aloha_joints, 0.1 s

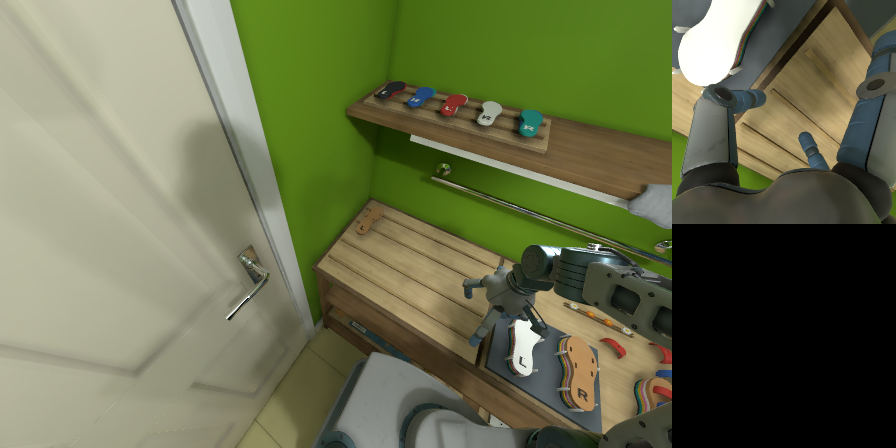R joints 61 -87 8 127 4 40 -63, 435 -24 856, 9 -1 -100, 7 100 -1, 70, tips 0 -44 158, 123 0 138, 0 45 157, -124 0 138. Torso joints 528. Base. Camera 4 205 1496, 53 35 -77, 55 -83 0
[1.064, -1.510, 0.136, 2.225, 0.066, 0.704, -1.099, 0.44, 0.000, -0.044, 0.158, 0.123, 0.000, 0.138, 0.000, 0.045, 0.157, -0.124, 0.000, 0.138, 0.528, 0.000, 0.000, 0.000]

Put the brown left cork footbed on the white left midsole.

[0.935, -1.494, 0.216, 2.132, 0.067, 0.728, -0.995, 0.44, 0.000, -0.045, 0.158, 0.123, 0.000, 0.139, 0.000, 0.044, 0.157, -0.124, 0.000, 0.138, 0.528, 0.000, 0.000, 0.000]
